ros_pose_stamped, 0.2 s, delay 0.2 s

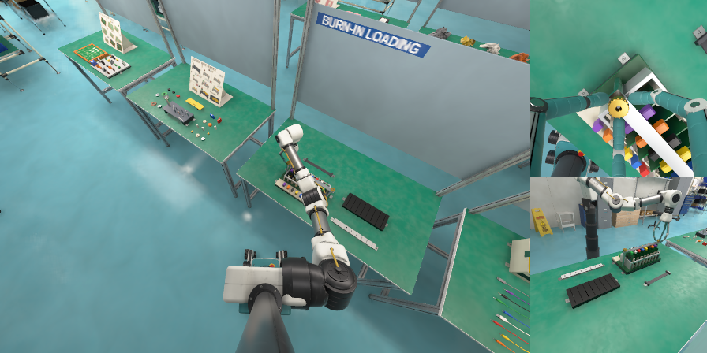R 708 -136 170, 0 -1 -100, -28 -96 1, 28, tips 0 -20 199, 18 10 199, -18 11 199. Base. Camera 44 -3 1197, 47 2 -88, 3 -100 0
pose: {position: {x: 0.7080, y: -0.1358, z: 0.1698}, orientation: {x: 0.990, y: -0.140, z: 0.000, w: 0.005}}
gripper: {position: 0.0283}
thumb: {thumb_x: 0.0000, thumb_y: -0.0205, thumb_z: 0.1989}
index: {index_x: 0.0178, index_y: 0.0103, index_z: 0.1989}
middle: {middle_x: -0.0178, middle_y: 0.0106, middle_z: 0.1991}
base: {forward: 0.0000, left: 0.0000, turn_left: 0.000}

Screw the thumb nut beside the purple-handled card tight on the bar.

pose: {position: {x: 0.7085, y: -0.1365, z: 0.1704}, orientation: {x: 0.938, y: 0.347, z: 0.003, w: 0.004}}
gripper: {position: 0.0340}
thumb: {thumb_x: 0.0000, thumb_y: -0.0237, thumb_z: 0.1989}
index: {index_x: 0.0203, index_y: 0.0116, index_z: 0.1989}
middle: {middle_x: -0.0202, middle_y: 0.0114, middle_z: 0.1991}
base: {forward: -0.0001, left: 0.0001, turn_left: 0.000}
